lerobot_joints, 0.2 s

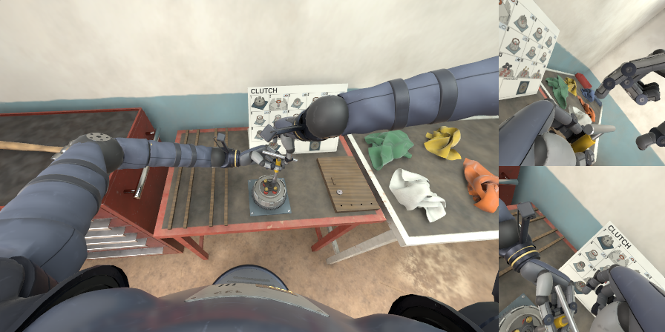R joints 116 33 -119 125 60 -55 82, 472 -58 1075, 0 0 -100, 93 37 -1, 47, tips 15 4 123, 15 89 124, 6 44 74, -10 41 66, -22 39 60. L joints 69 28 -112 79 30 43 126, 467 -65 1002, -58 -81 0, -81 58 0, 5, tips 15 -38 125, 21 -57 125, 4 -57 126, -9 -31 82, -21 -39 59. Torso joints 774. Base. Camera 122 5 1475, 58 5 -82, 8 -100 0
{"right_j1.pos": 115.7, "right_j2.pos": 33.3, "right_j3.pos": -119.1, "right_j4.pos": 124.9, "right_j5.pos": 60.2, "right_j6.pos": -55.1, "right_j7.pos": 82.5, "right_grip.pos": 49, "right_thumb_x.pos": 15.1, "right_thumb_y.pos": 4.2, "right_thumb_z.pos": 122.9, "right_index_x.pos": 14.9, "right_index_y.pos": 89.2, "right_index_z.pos": 124.0, "right_middle_x.pos": 6.1, "right_middle_y.pos": 43.6, "right_middle_z.pos": 74.2, "right_ring_x.pos": -9.8, "right_ring_y.pos": 40.6, "right_ring_z.pos": 66.5, "right_little_x.pos": -21.5, "right_little_y.pos": 38.8, "right_little_z.pos": 59.9, "left_j1.pos": 69.4, "left_j2.pos": 28.2, "left_j3.pos": -111.8, "left_j4.pos": 79.4, "left_j5.pos": 29.6, "left_j6.pos": 43.3, "left_j7.pos": 126.4, "left_grip.pos": 5, "left_thumb_x.pos": 15.3, "left_thumb_y.pos": -37.5, "left_thumb_z.pos": 124.6, "left_index_x.pos": 20.6, "left_index_y.pos": -57.3, "left_index_z.pos": 125.3, "left_middle_x.pos": 3.9, "left_middle_y.pos": -57.1, "left_middle_z.pos": 125.5, "left_ring_x.pos": -8.6, "left_ring_y.pos": -30.8, "left_ring_z.pos": 82.1, "left_little_x.pos": -20.8, "left_little_y.pos": -39.5, "left_little_z.pos": 59.0, "t1.pos": 774.3, "forward.pos": 0.0, "left.pos": 0.0, "turn_left.pos": 0.0}

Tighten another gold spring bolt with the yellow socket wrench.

{"right_j1.pos": 117.9, "right_j2.pos": 36.5, "right_j3.pos": -123.3, "right_j4.pos": 121.8, "right_j5.pos": 69.1, "right_j6.pos": -38.8, "right_j7.pos": 55.6, "right_grip.pos": 49, "right_thumb_x.pos": 14.4, "right_thumb_y.pos": 4.1, "right_thumb_z.pos": 122.9, "right_index_x.pos": 15.0, "right_index_y.pos": 89.1, "right_index_z.pos": 124.0, "right_middle_x.pos": 6.1, "right_middle_y.pos": 43.4, "right_middle_z.pos": 74.5, "right_ring_x.pos": -9.8, "right_ring_y.pos": 40.7, "right_ring_z.pos": 66.6, "right_little_x.pos": -21.4, "right_little_y.pos": 38.9, "right_little_z.pos": 59.8, "left_j1.pos": 69.4, "left_j2.pos": 28.3, "left_j3.pos": -111.8, "left_j4.pos": 79.4, "left_j5.pos": 29.6, "left_j6.pos": 43.4, "left_j7.pos": 126.4, "left_grip.pos": 5, "left_thumb_x.pos": 15.3, "left_thumb_y.pos": -38.1, "left_thumb_z.pos": 124.2, "left_index_x.pos": 20.4, "left_index_y.pos": -57.7, "left_index_z.pos": 125.9, "left_middle_x.pos": 3.8, "left_middle_y.pos": -57.5, "left_middle_z.pos": 125.4, "left_ring_x.pos": -8.6, "left_ring_y.pos": -30.9, "left_ring_z.pos": 82.1, "left_little_x.pos": -21.5, "left_little_y.pos": -39.4, "left_little_z.pos": 58.3, "t1.pos": 774.5, "forward.pos": 0.2, "left.pos": 0.0, "turn_left.pos": 0.0}
